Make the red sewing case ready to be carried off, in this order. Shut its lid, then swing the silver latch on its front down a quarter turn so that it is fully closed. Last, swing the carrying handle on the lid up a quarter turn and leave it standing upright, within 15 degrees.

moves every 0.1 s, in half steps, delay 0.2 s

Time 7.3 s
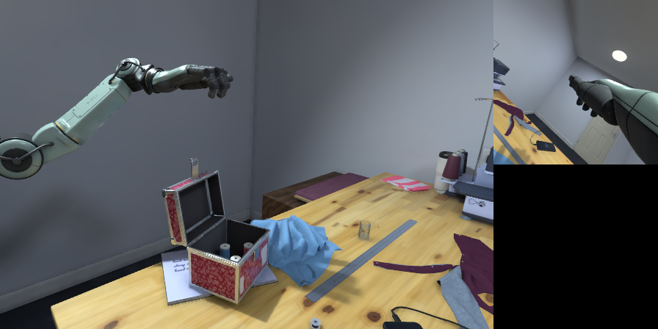C518 R480525439563571468563429468000t579614595i530597626m506601633r482594627e363555425

R497536499e500538500
R499534498e501536502
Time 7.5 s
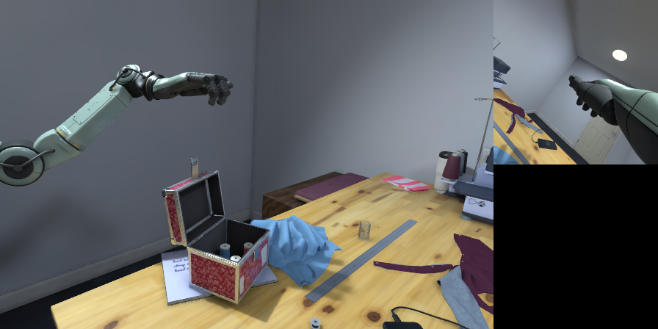C518 R480529439563571468563429468000t579614595i530597626m506601633r482594627e363559425

R500538500e500538500
R500538500e501536502
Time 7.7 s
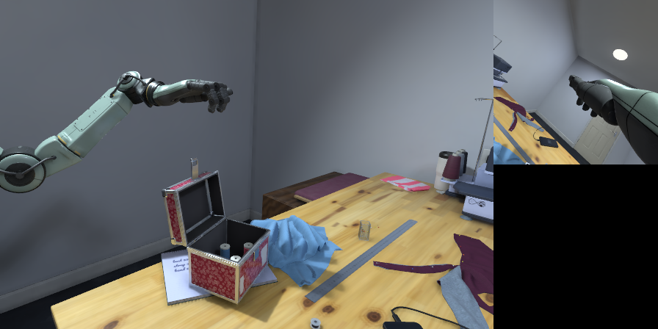C518 R480533439563571468563429468000t579614595i530597626m506601633r482594627e363563425

R500538500e500536500
R500534500e500536500
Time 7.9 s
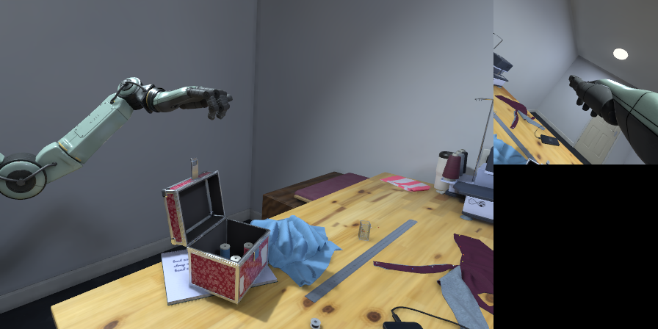C518 R480538439563571468563429468000t579614595i530597626m506601633r482594627e363568425

R500536500e501536502
R500536500e501536502
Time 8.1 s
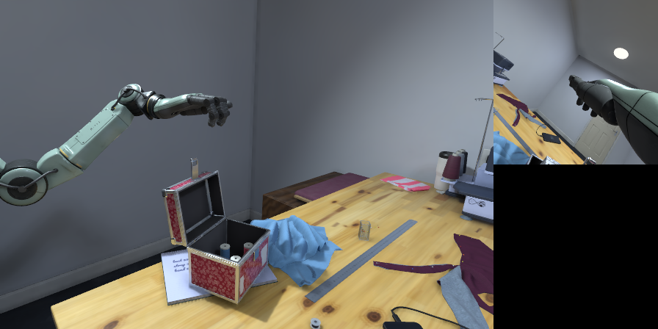C518 R480542439563571468563429468000t579614595i530597626m506601633r482594627e363572425

R500530500e503534501
R498520501e504528502
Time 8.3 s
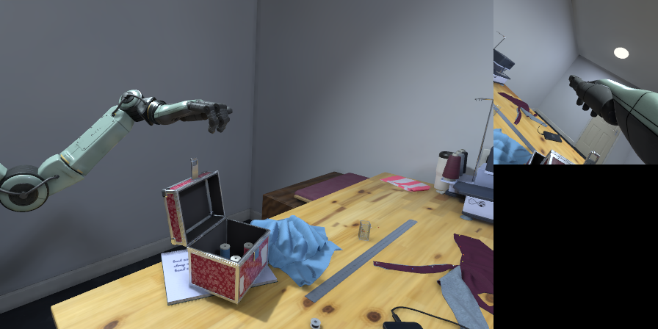C518 R480546439563571468563429468000t579614595i530597626m506601633r482594627e363576425

R497510499e504516502
hold
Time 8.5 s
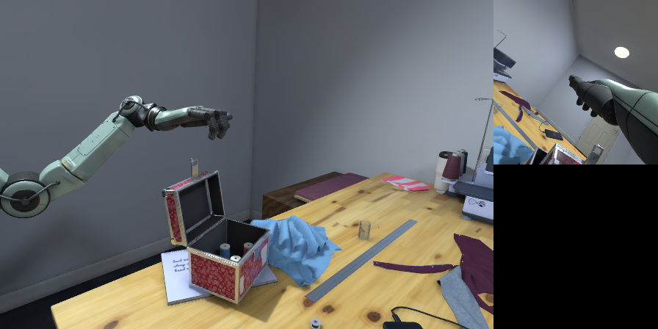C518 R480550439563571468563429468000t579614595i530597626m506601633r482594627e363580425

R500500500
hold
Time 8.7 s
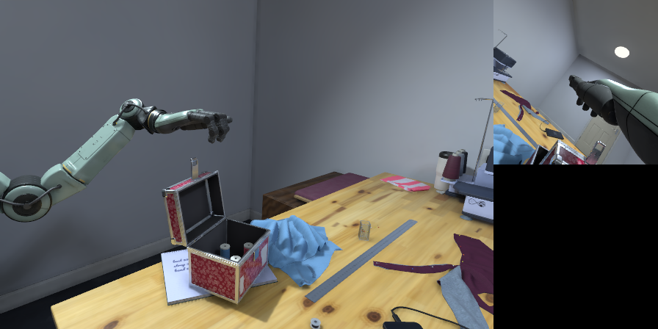C518 R480551439563571468563429468000t579614595i530597626m506601633r482594627e363582425

R500502500
hold
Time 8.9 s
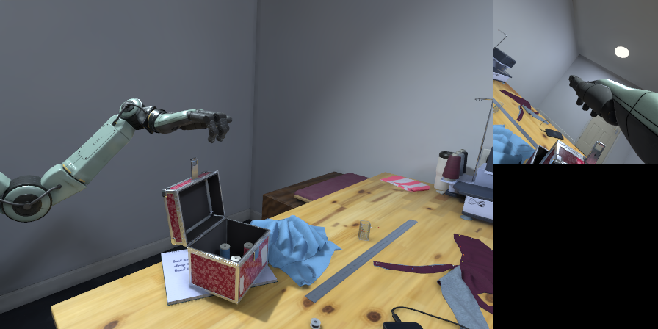C518 R480551439563571468563429468000t579614595i530597626m506601633r482594627e363582425

R501506497498500497500
R502516496495500491500
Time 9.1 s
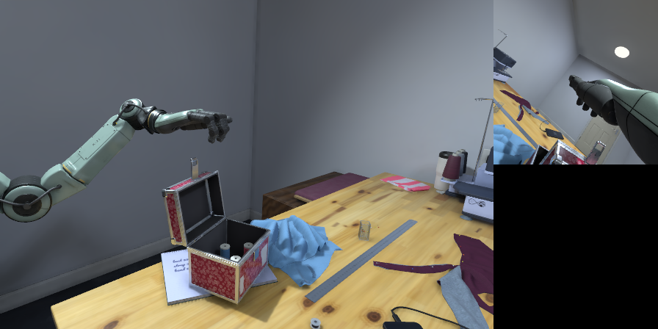C518 R480551439563571468563429468000t579614595i530597626m506601633r482594627e363582425

R506528494491502484500
R508540491489502476500
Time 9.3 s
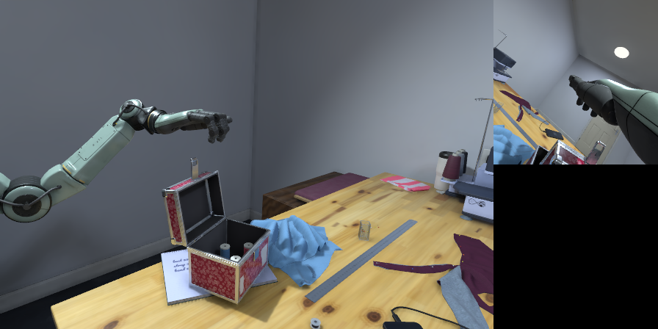C518 R480551439564570468562428469000t579614595i530597626m506601633r482594627e363583425

R510550490486500471500
R514556488484500468500
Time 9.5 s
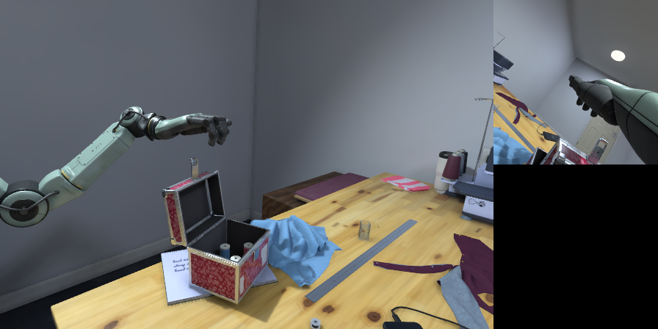C518 R481554438568565465558424470000t579614595i530597626m506601633r482594627e361586424

R514556488484500468500
R512554489485500470500
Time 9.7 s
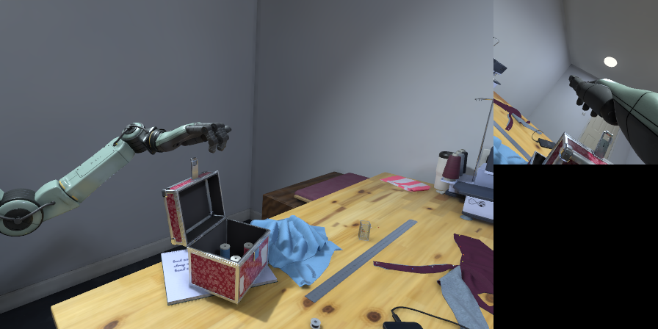C518 R482559437574555462549417474000t579614595i530597626m506601633r482594627e358591421

R513552490485500474500
R513552490488500479500
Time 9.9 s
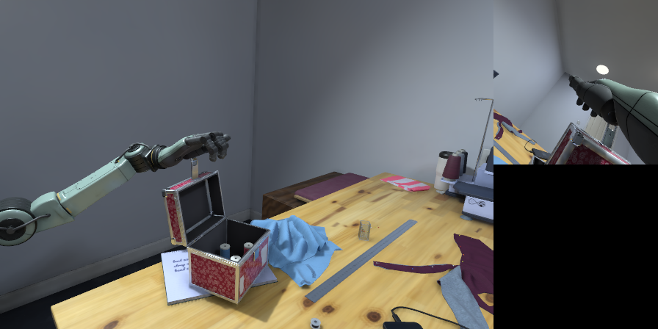C518 R484564435580543459538410480000t579614595i530597626m506601633r482594627e355596418

R511548491492500486500
R512542493498500497500
